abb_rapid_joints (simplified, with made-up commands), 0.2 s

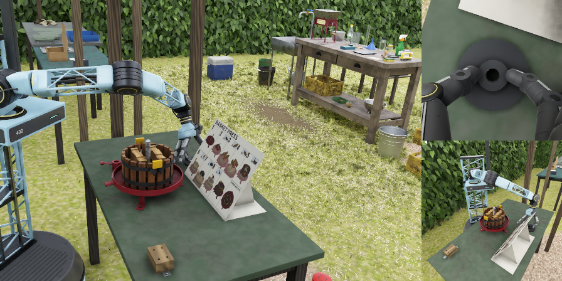R joints -15 79 58 80 82 -75 37, 710 508 31, 41 -21 -88, -50 -87 -2, 38, tips 0 -30 175, 30 117 164, 0 32 176, -30 116 164. Torso joints 534. Base. Camera 1347 -1261 909, -28 88 -38, 94 33 6
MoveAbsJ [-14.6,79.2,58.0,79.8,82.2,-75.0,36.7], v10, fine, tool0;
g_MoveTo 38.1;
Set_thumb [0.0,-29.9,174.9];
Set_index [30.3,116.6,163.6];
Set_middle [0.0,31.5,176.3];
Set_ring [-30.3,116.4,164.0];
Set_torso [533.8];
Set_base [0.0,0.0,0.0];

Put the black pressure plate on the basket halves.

MoveAbsJ [-14.1,78.7,58.0,82.7,81.6,-74.6,36.7], v80, fine, tool0;
g_MoveTo 23.3;
Set_thumb [0.0,-4.1,165.5];
Set_index [30.3,108.6,169.1];
Set_middle [0.0,-3.3,163.4];
Set_ring [-30.3,108.1,169.6];
Set_base [-0.1,0.0,0.0];
